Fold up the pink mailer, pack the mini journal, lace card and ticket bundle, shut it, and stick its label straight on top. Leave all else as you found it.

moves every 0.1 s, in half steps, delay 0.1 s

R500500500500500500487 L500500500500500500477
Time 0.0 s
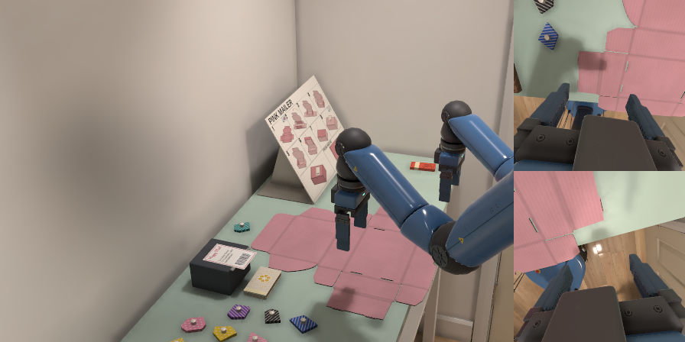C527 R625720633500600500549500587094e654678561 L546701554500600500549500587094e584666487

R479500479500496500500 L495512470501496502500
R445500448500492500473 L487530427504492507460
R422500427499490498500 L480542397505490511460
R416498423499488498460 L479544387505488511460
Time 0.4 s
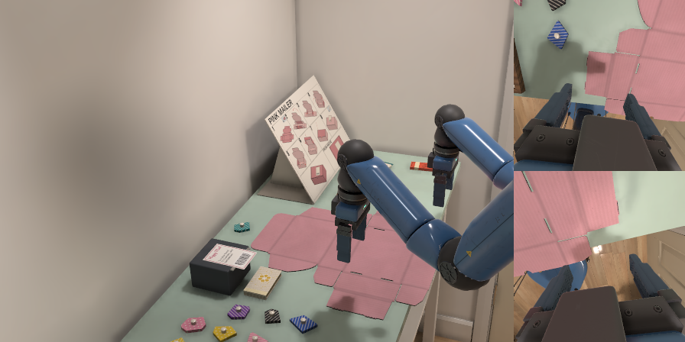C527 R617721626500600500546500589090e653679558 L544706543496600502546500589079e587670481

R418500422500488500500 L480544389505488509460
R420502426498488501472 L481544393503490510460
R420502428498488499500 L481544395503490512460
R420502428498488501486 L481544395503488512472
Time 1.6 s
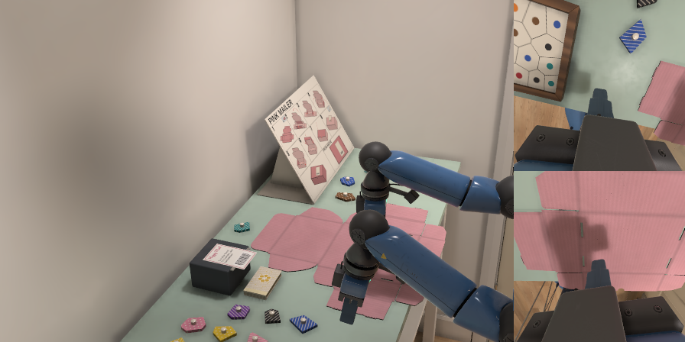C527 R562722576504600499520500598000e635677548 L537721506484598506533500594000e604682449

hold
hold
hold
hold
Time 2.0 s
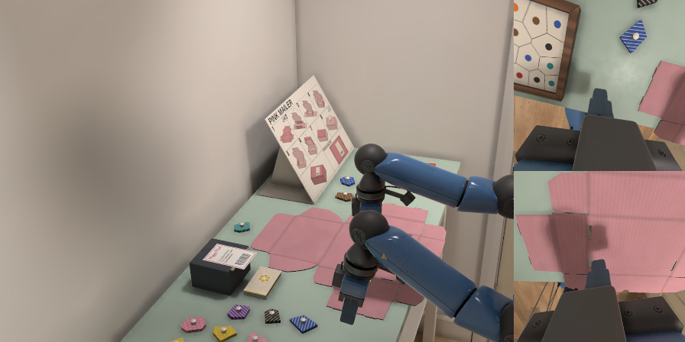C527 R561721575504600499520501598000e633676548 L537721506484598506533500594000e603682449

L499498498
R500490500e502490499 L499490498e500490500
R500478500e502478499 L500478500e500478500
R500474500e500474500 L502474501e500474500
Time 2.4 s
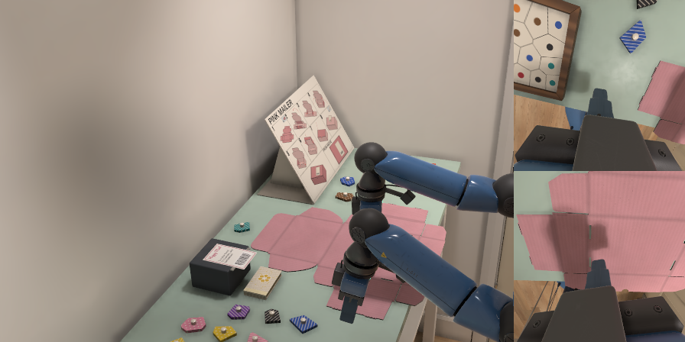C527 R561720575504600499520501598000e633675548 L537719505484598506533500594000e603681449

R500484500e502484499 L502484499e500482500
hold
hold
hold
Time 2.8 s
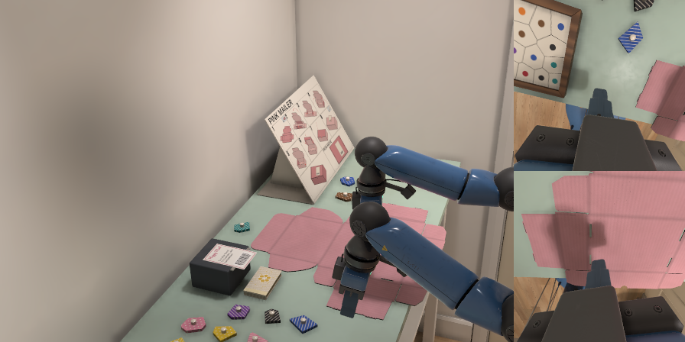C527 R561717575503600499520501598000e633671548 L537716505484598506533500594000e604677449

hold
hold
B502497499
B507489497
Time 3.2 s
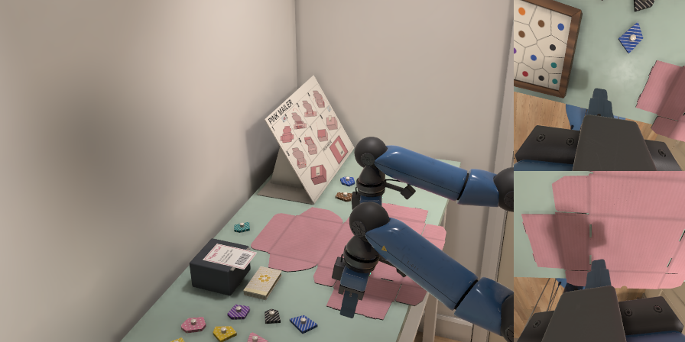C527 R561717575504600499520501598000e633672548 L537717505484598506533500594000e604677449

B513478495
B520468492
B525459489
B529453488
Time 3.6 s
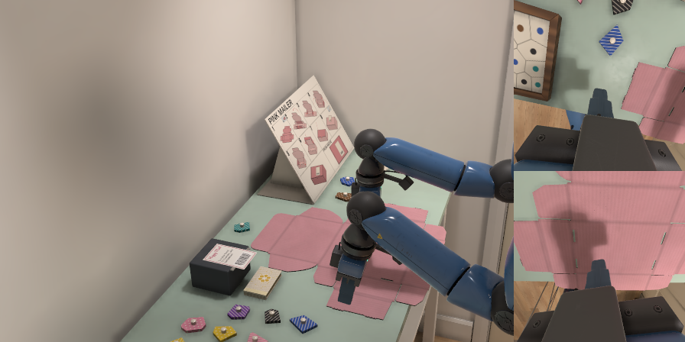C527 R562717588503600499522500598000e634672558 L537716520484598507535499594000e603677460

B532449487
B532448487
B531448487
B529451488
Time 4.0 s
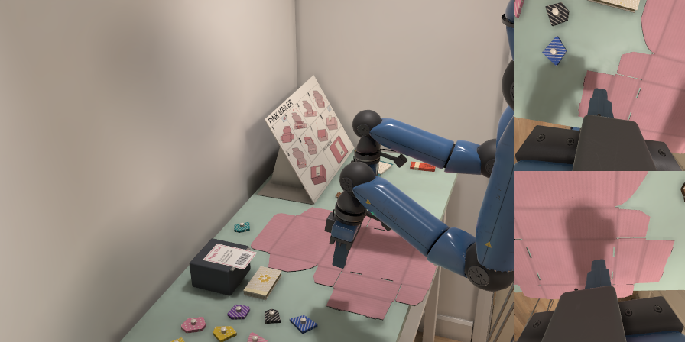C527 R566717617503600498525501597000e636672585 L537717549484598507538500592000e601677489

B527456488
B523463490
B518472492
B512481495
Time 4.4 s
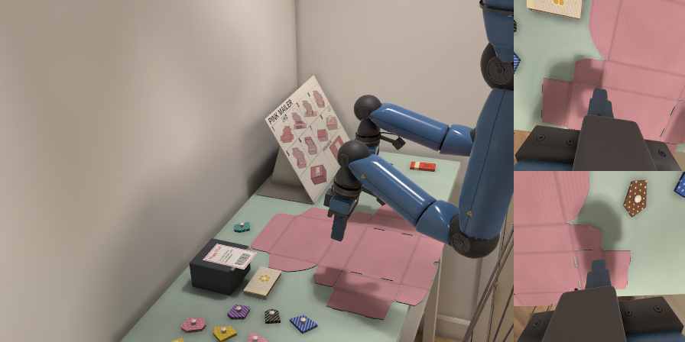C527 R571717646503600498529501596000e639671610 L540717579484599507542500591000e601677514

B505492498
hold
hold
hold
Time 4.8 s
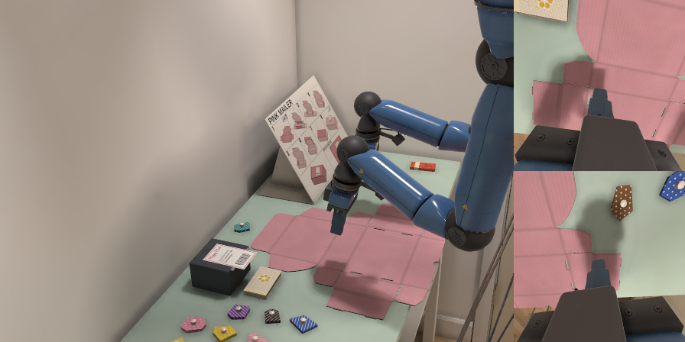C527 R571717650503600498530501596000e640671616 L540717583484599507542500591000e601677520

hold
hold
hold
hold
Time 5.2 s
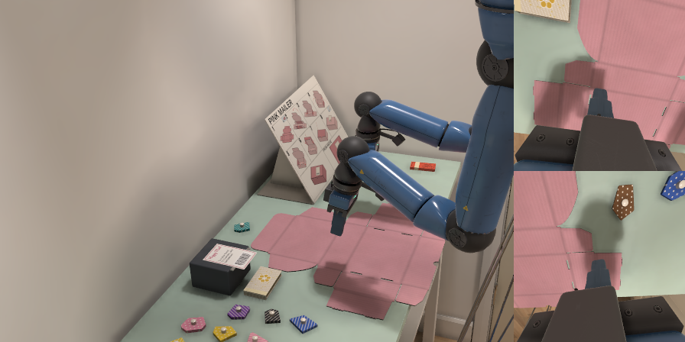C527 R571717649503600498530501596000e640672615 L540716583484598507542500591000e601677520

hold
hold
R497526497 L498544494
R494552495 L495590491
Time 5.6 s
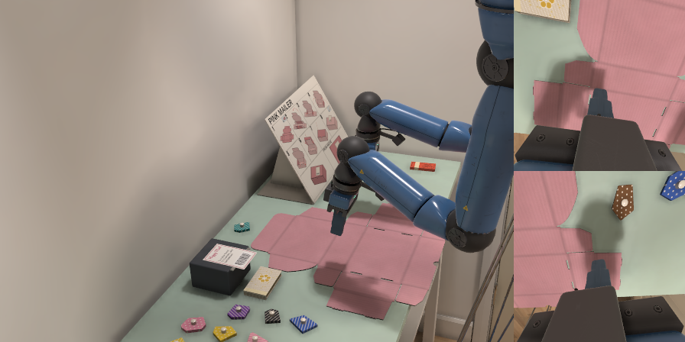C527 R571718649503600498530501596000e640672616 L540717583484598508542500591000e601677520

R496560495500498500500 L496600493
R496554495 L497586497
R497548497 L499560498
R499540498 L502532499
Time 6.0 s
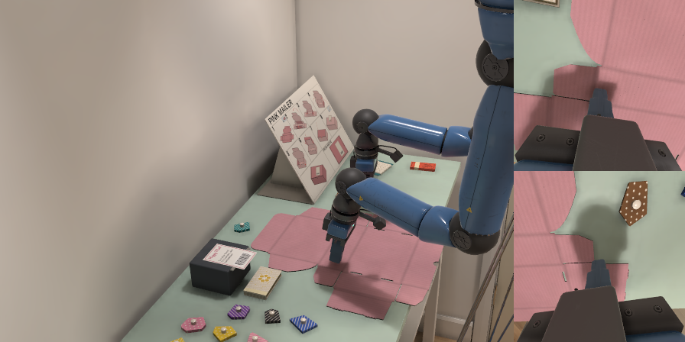C527 R570731648504600498529501596000e640672615 L539738581485599507542500591000e602677518

R499536498 L502520499
R500534500 L502516499
R500520500 L500516500
R498506501
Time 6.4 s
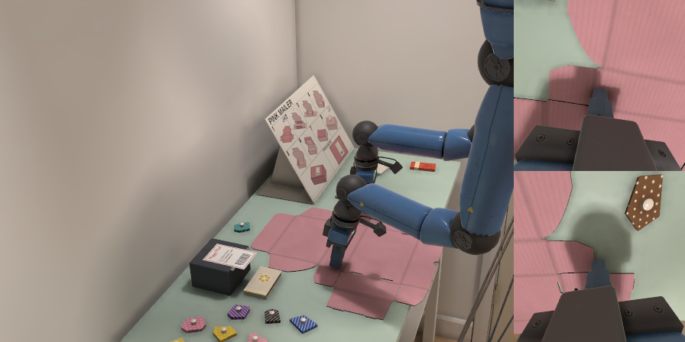C527 R570738648503600498529501596000e640671615 L539741581484598508542500591000e602677518

hold
hold
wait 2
R497502503
hold
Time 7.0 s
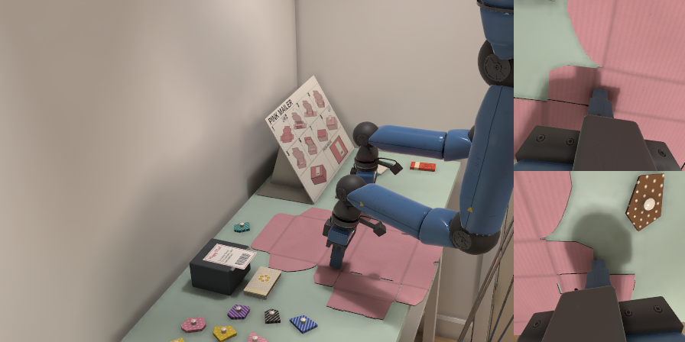C527 R570738648503600499529501596000e640672615 L539741581484598507542500591000e602677519

R497500503
hold
hold
R500506508
R503512516
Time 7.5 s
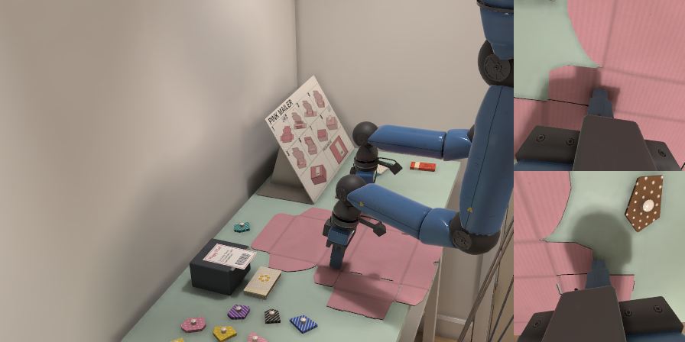C527 R570738648503600499529501596000e640671615 L539741581484598507542500591000e602677519

R502520512500502500500 L500518500
R496524501
R492516488
R485508479501500504500
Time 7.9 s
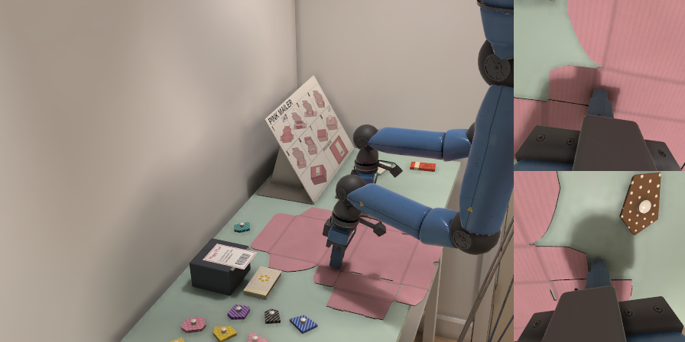C527 R571742650503600498530501596000e639671616 L539741581484598507542500591000e602677519

R488504481508498521500
R492498488518498539500
R495494489521498548500
R492490488519500549500
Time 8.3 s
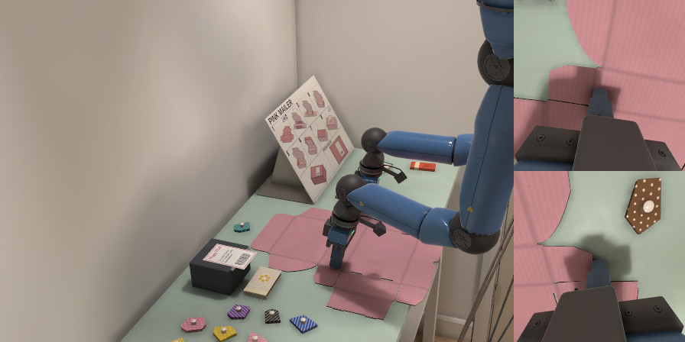C527 R569742648493600505530498595000e648675611 L539741581484598507542500591000e602677519

R493484483506516536500
R492480479494528523500
R489474478
R487466477496500501500
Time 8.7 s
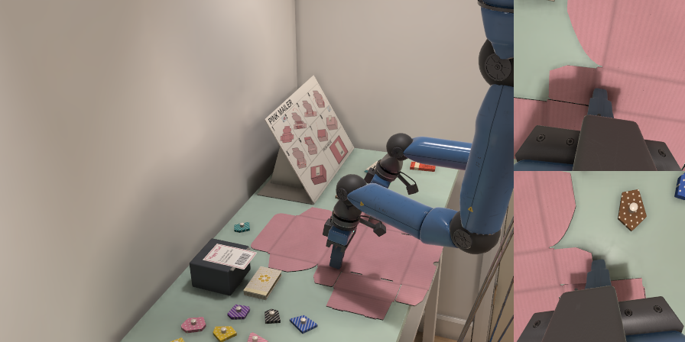C527 R569738647465592518540497592000e662677604 L539741581484598507542501591000e602677519

R483466470494496493500
R478470463492498486500
R474480454489498483500
R469492446488500481500
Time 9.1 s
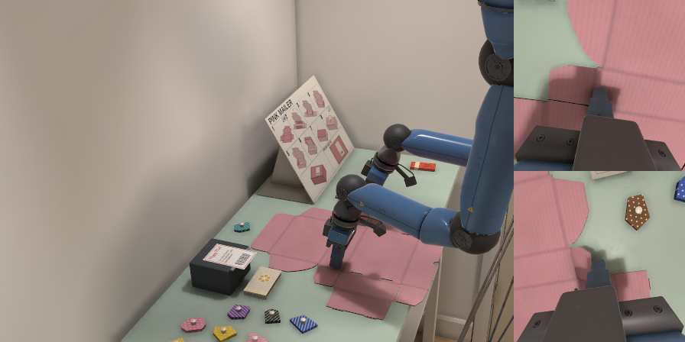C527 R567730642467593517543499590000e659677605 L539741581484598507542500591000e602677519

R469502445490500480500
R471516444490500482500
R474530449494500487500 L500518500500498500500
R477540457
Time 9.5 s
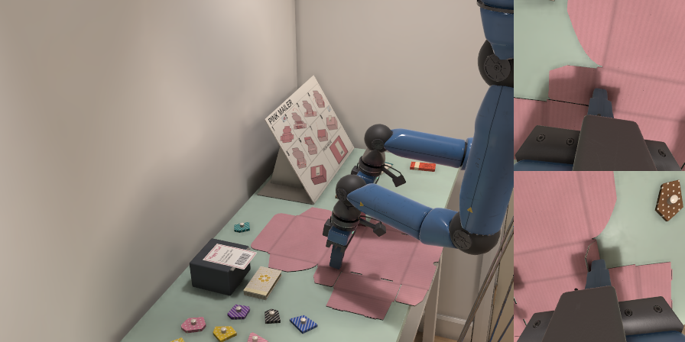C527 R560730629482598509542500591000e648675606 L539741581484598507542500591000e602677519

R483542470
R489538483
R493534492498500501500
R498528499 L499514498
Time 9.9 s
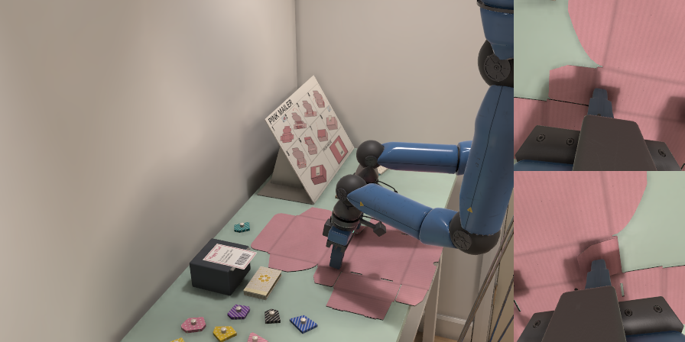C527 R557737622485598508542499591000e644674605 L539741581484598507542500591000e602677519

R498522501 L493496490499502496500
R498522501 L482480474498506492500
L466482450494510487500
L459500427490514482500
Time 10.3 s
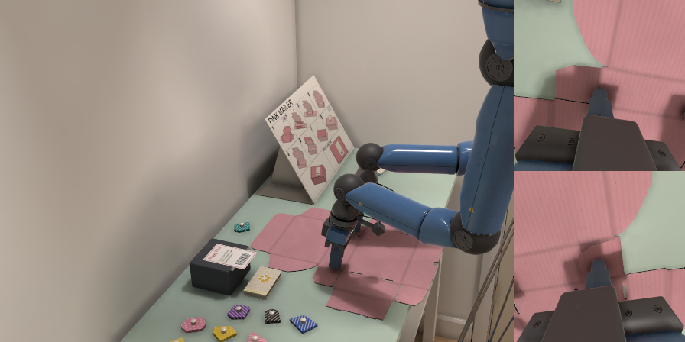C527 R557739621484598507542500591000e644674605 L539740579486599507543500590000e602677518

L458510416489516478500
L461512420487514479500
L474518454492510488500
L491524490
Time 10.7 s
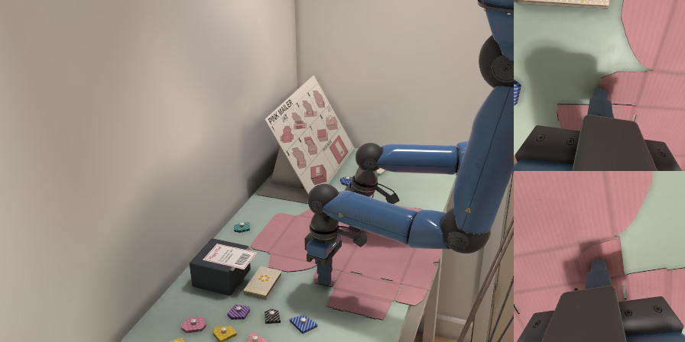C527 R557739621485599507542500591000e644674605 L530739561502600500553499585000e596677520

L502518514
L507506525501500504500
L506504521510500520500
L502498514520500538500
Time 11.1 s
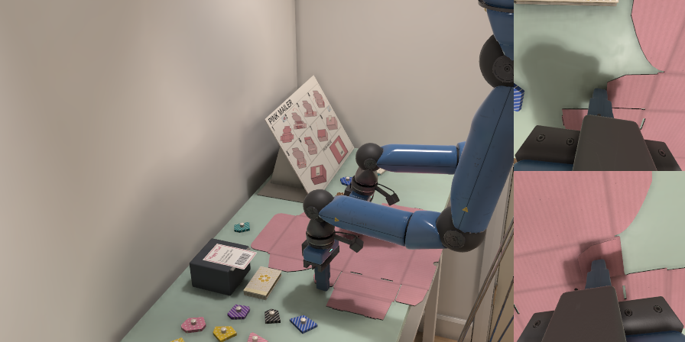C527 R557739621485599508542500591000e644674605 L529742561502600499555500584000e596677520

L502492514524500547500
L505488515524498545500
L508484519523484527500
L511480522521474508500
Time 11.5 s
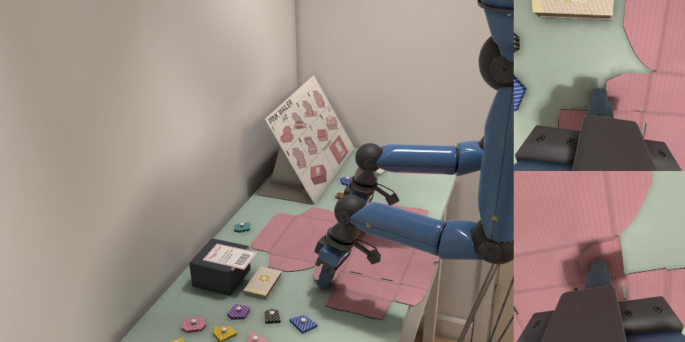C527 R557739621485599508542499591000e644674605 L529740561469594512552506585000e612677509

L509474524513484502500
L510468526504500499500
L512468534499504490500
L516472541495504483500
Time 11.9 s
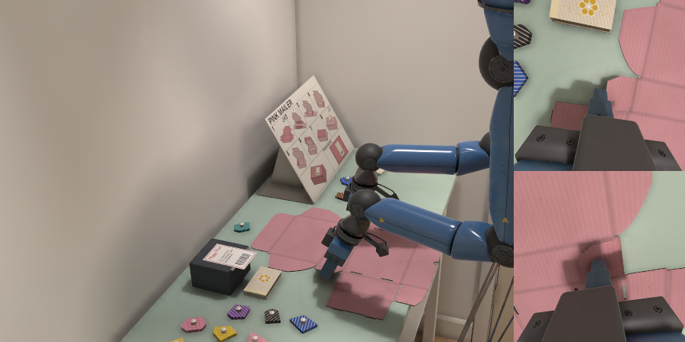C527 R557739621485599508542499591000e644674605 L531734564462591516540501591000e616677506

L520484553494502479500
L520492559492500479500
L522502560492500479500
L522516558492500479500
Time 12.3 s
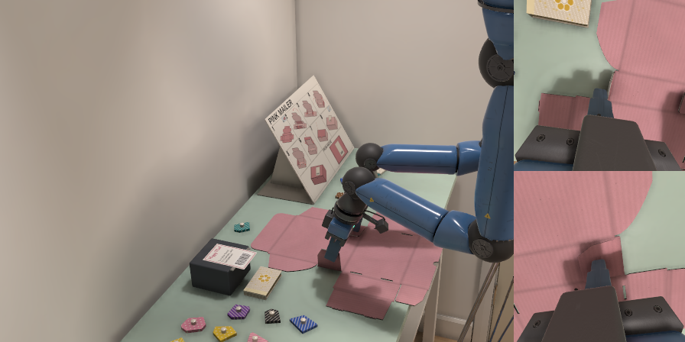C527 R557739621485599507542500591000e644674605 L536728574475596511542501591000e608678513

L520530553496500487500
L518540545
L512544532499500498500
L506540521
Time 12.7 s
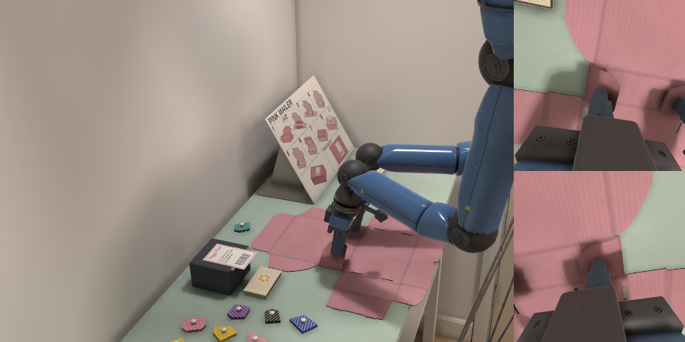C527 R557739621485599507542500591000e644674605 L541734586484598507542500591000e601677520

L501534510
L497528505
L496522501
hold
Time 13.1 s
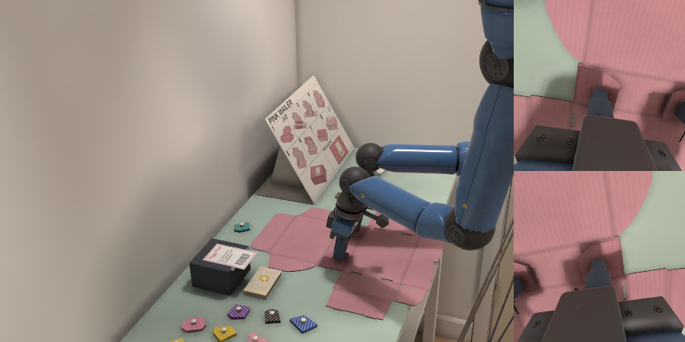C527 R557739621484598508542500591000e644674605 L542739588484598507542500591000e600677522

hold
R498520499 L496520501
R499506502 L495506497
R502488508 L492488494
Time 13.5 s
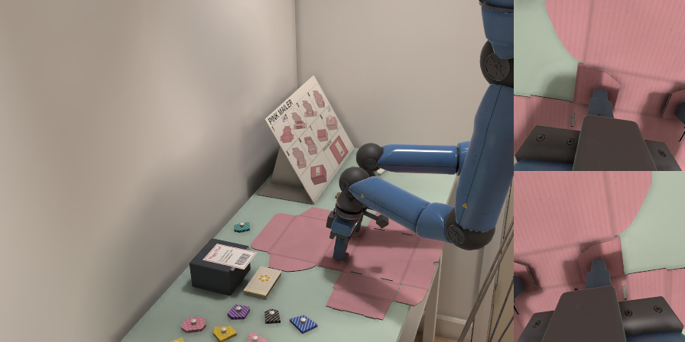C527 R557739621484598508542499591000e644674605 L542739588484599507542500591000e600677522

R506470515 L490470486
R511458522 L489460478
R517460530 L489462470
R519466536 L487468464
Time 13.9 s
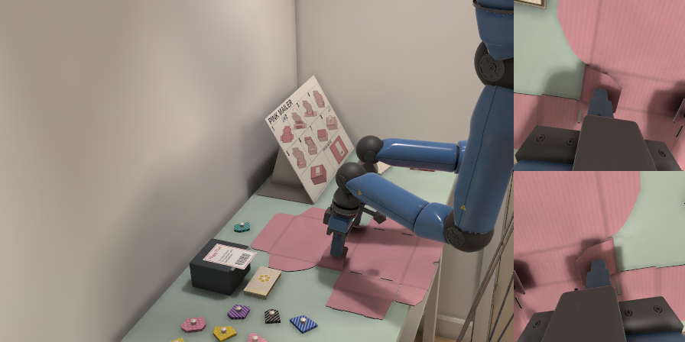C527 R558734624485599507542500591000e646675605 L540734586485599507542500591000e601677520

R520474540 L482474461
R524478539 L484478461
R546486515 L510484457
R571492492 L540490453
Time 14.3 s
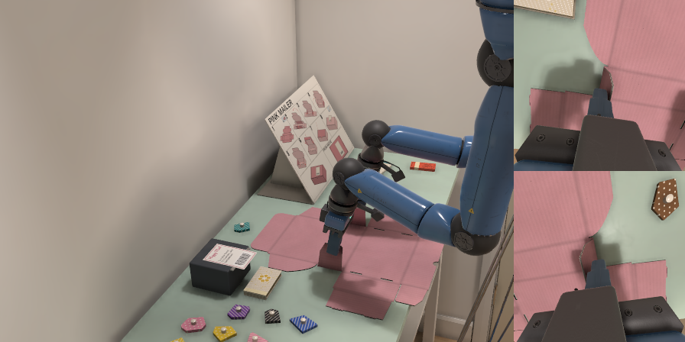C527 R563727633484598507542500591000e649675607 L537728577485599507542500591000e603677517

R590500481499498498500 L566496455
R596504480498496494500 L580500461
R598512485497494488500 L588508474
R598518494494490487500 L589516484
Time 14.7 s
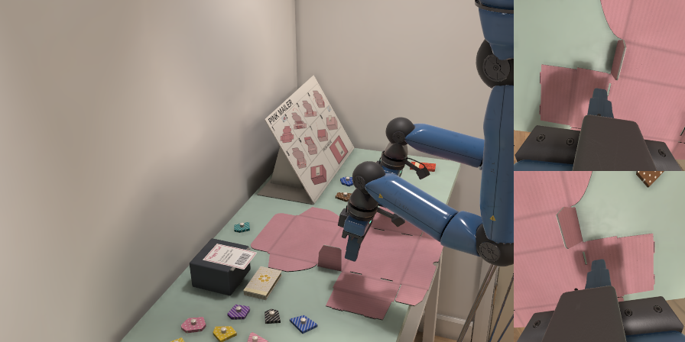C527 R581727630486599506541500591000e665678602 L550726568484598507542500591000e614677506

R598520500494490485500 L589520490
R598520500495490485500 L591520492
R599520498495490485500 L593520489
R593516495494490485500 L585516489
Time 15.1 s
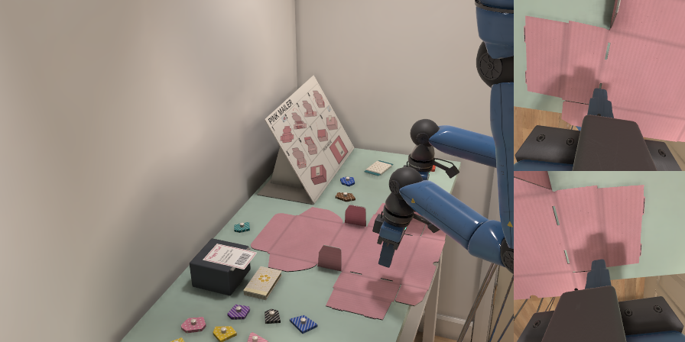C527 R600730629495600502535500594000e679677597 L567730565484598507542500591000e620674492

R558510497495494491500 L553510495
R516504499499498496500
hold
hold
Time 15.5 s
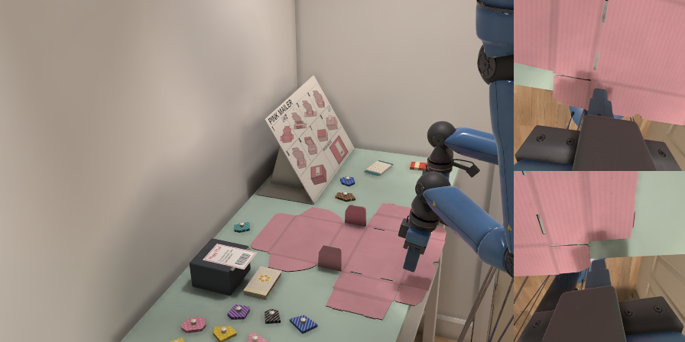C527 R617733629502600498529501596000e685676593 L582732563484598507542500591000e618672484

R501500502
hold
L502500499
L502500501
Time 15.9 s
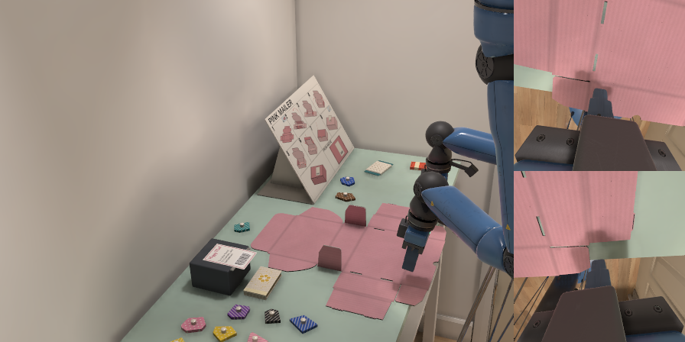C527 R616733629503600498529501596000e685676593 L582732564485599507542500591000e618672484

hold
L500500500
hold
hold
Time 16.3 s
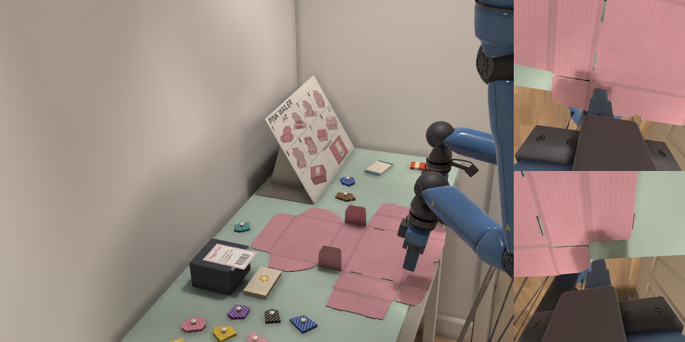C527 R616733629503600498529501596000e685676593 L582732564485599507542500591000e618672484

R501526498 L499528498
R501552498 L497552497500502500500
R502548499 L498550499
R499530498 L498534501
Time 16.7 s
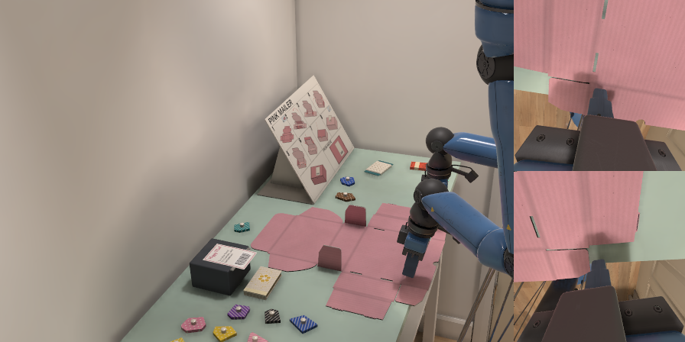C527 R616739629503600498529501596000e685676593 L582738563485599507543500590000e618673484

R494514487 L500516500
R489508476501500504500
R490504480508500521500
R492498488516500539500 L500516500
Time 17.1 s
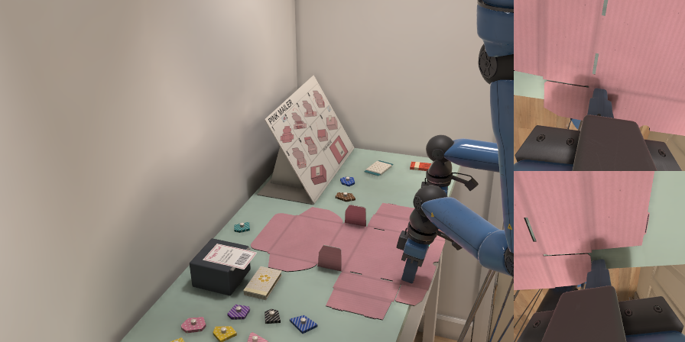C527 R616742627503600500530500595000e686676593 L582741563484598507543500590000e618672485

R493492490519498549500
R492488488519502549500
R493480483506516536500
R492476479494528523500
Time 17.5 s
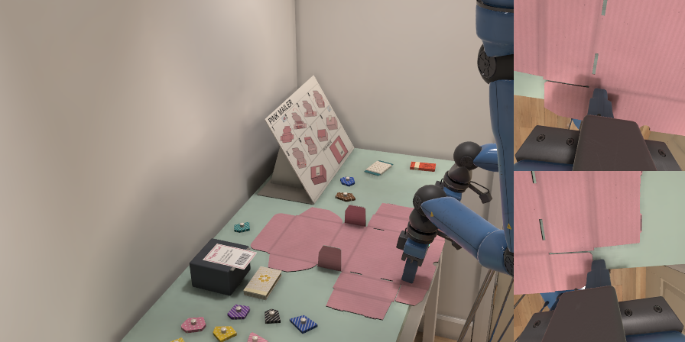C527 R615741627475596514531495595000e704670586 L582741563484599506543501590000e618673485

R489470478
R487464477494500502500
R483464470494496493500
R477468463492498488500
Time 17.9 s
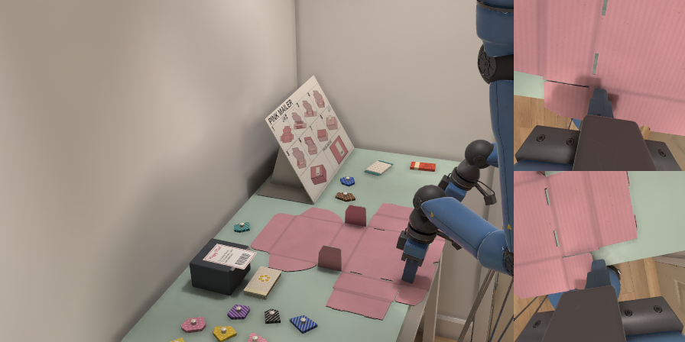C527 R614735624464591519544499590000e710667588 L582741563484599507543501590000e618673485

R461478459489498484500
R448490457488500481500
R452500452487500479500
R463514446490500482500
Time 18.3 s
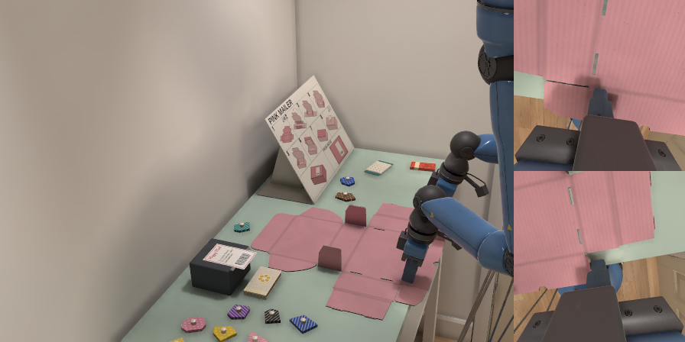C527 R607729615475596512543499590000e700672596 L582741563484599507543500590000e618673485

R473528450495500489500
R479538458
R485542471
R490538482
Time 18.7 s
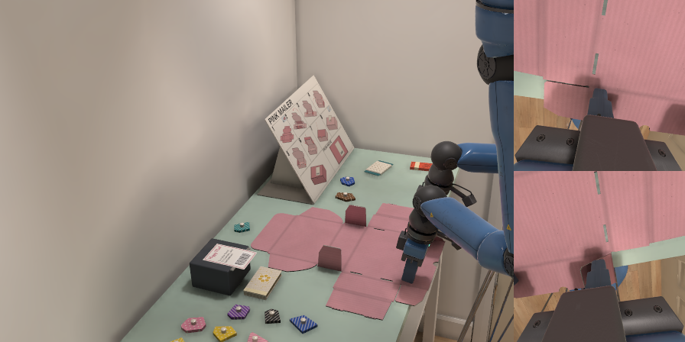C527 R601734604484598508543499590000e690675601 L582741563485599507543500590000e618673485

R495532491
R497526497 L498514499
R499522498 L493496483
L485478463499502496500
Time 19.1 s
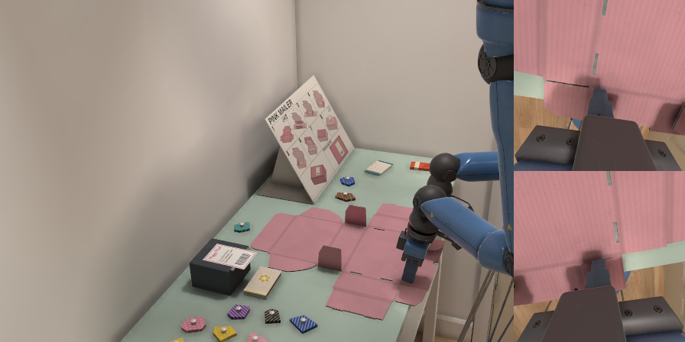C527 R600739601484598508543499590000e688676602 L582741563484599507543500590000e618672485

L475480437494508487500
L471498415490514480500
L470508407489516478500
L474512412488516481500
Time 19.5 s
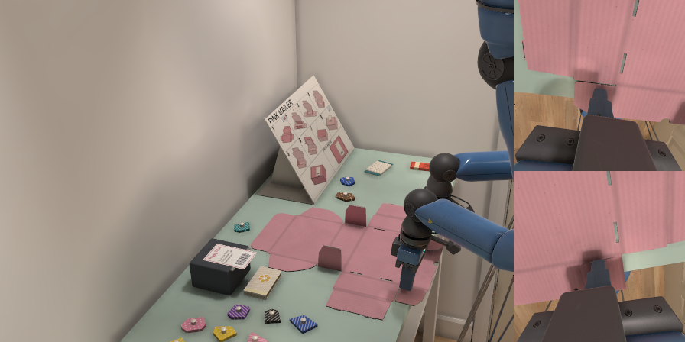C527 R599739601484598508543499590000e688676602 L578738553491600505547500588000e629671485

L484518446492510488500
L494522485
L502516512
L507506523499500504500
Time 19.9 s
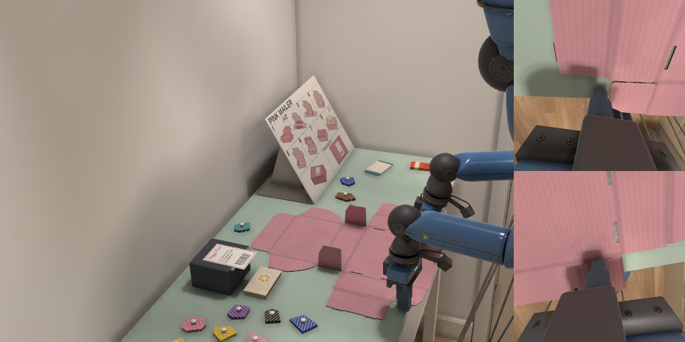C527 R599739601484598508543499590000e688676602 L574742538504600499555499584000e636671492

L506502521510500520500
L502496514520502538500
L502492512524502547500
L502486514526498545500
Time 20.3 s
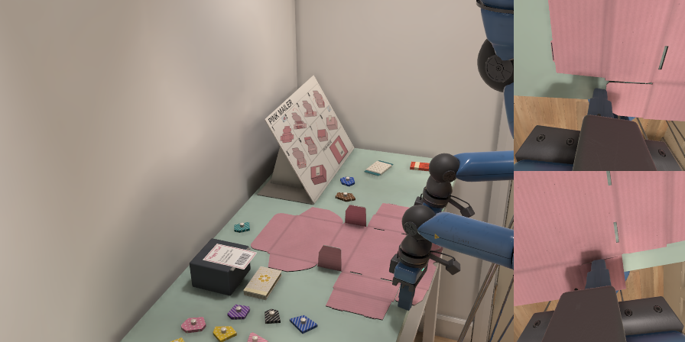C527 R599739601485598509543499590000e688676602 L575742540487599504554504584000e638667482

L506480519525484528500
L509476522524474510500
L509470522515484500500
L508464527505500496500
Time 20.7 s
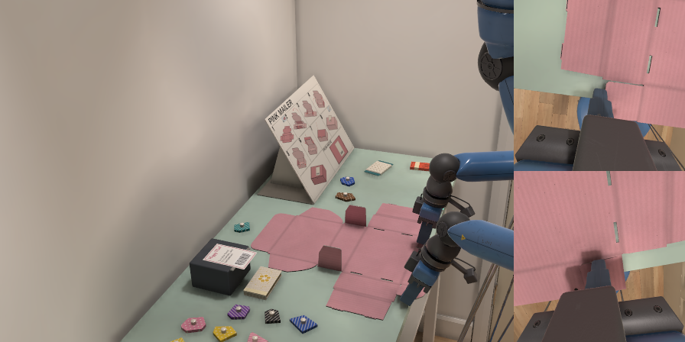C527 R600739601484598509542499591000e688676602 L575739541463592515545504589000e633660465

L510464535500504492500
L513468542496502487500
L506476557494500481500
L500488569492500479500
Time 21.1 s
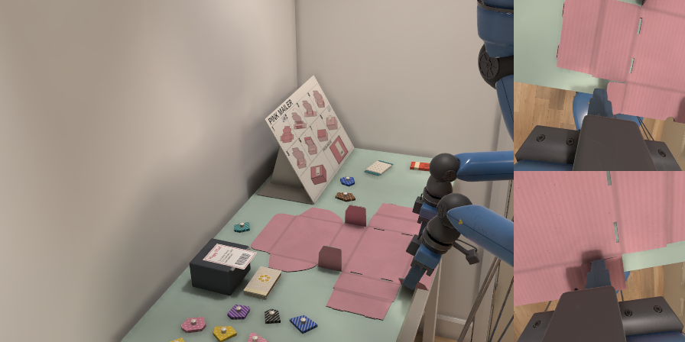C527 R600739601484598509543499590000e688676602 L578731545466593515542501591000e628662465

L506502569489500478500
L517516564492500479500
L520528554496500487500
L519538544
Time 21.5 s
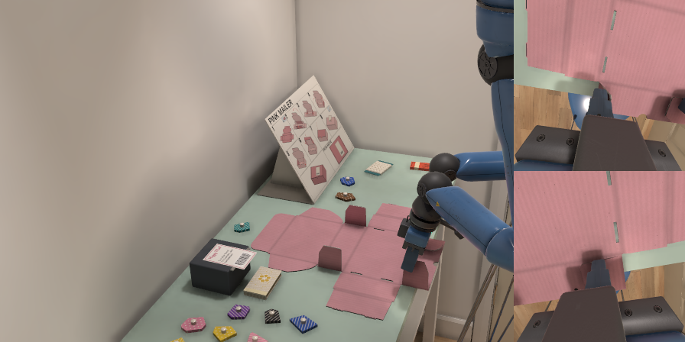C527 R600739601484598508543499590000e688676602 L581730561482598508542500591000e620671482

L514542531
L508540519
L503532510
L499526504
